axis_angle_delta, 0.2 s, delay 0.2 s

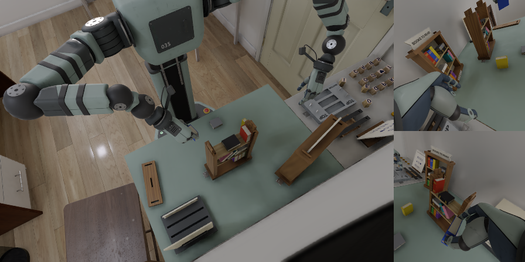R 408 -91 219, -17 42 -89, 97 23 -7, 24, tips 13 13 105, 13 61 105, 5 38 53, -8 36 47. L 440 362 143, -17 -25 -95, -82 57 -1, 38, tips 12 -4 105, 12 -73 105, 6 -36 62, -8 -34 55. Base. Camera 748 -182 891, -44 14 -89, 46 88 -9

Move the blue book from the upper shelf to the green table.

right position: -2.5 -3.6 -9.8; rotation: 0.03 -0.76 -0.65 7.1; gripper: 0.9; thumb: 0.1 1.3 -0.2; index: 0.1 -1.3 -0.3; middle: 0.0 0.0 0.0; ring: 0.0 0.0 0.0
left position: 0.0 0.0 0.0; rotation: -0.98 -0.21 0.06 0.1; gripper: 3.8; thumb: 0.0 0.0 0.0; index: 0.0 0.0 0.0; middle: 0.0 0.0 0.0; ring: 0.0 0.0 -0.1
base: 0.0 0.0 0.0
